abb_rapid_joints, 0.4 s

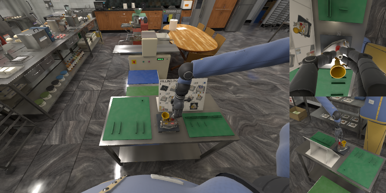R joints 104 46 -122 127 -68 -2 -13, 566 -246 147, -5 -1 -100, -100 -1 5, 8, tips 0 -14 176, 15 14 178, -15 19 178. Torso joints 872. Base. Camera 137 -10 808, 68 -2 -73, -3 -100 0
MoveAbsJ [104.1,45.7,-122.1,127.1,-68.0,-2.3,-12.8], vmax, fine, tool0;
g_MoveTo 8.3;
Set_thumb [0.0,-14.5,175.9];
Set_index [15.2,13.7,177.6];
Set_middle [-15.2,18.9,178.2];
Set_torso [872.1];
Set_base [0.0,0.0,0.0];

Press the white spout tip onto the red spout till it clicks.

MoveAbsJ [103.5,44.7,-122.2,126.4,-68.4,-2.2,-12.4], vmax, fine, tool0;
g_MoveTo 0.0;
Set_thumb [0.0,-3.9,171.1];
Set_index [15.2,5.7,174.8];
Set_middle [-15.2,8.3,174.3];
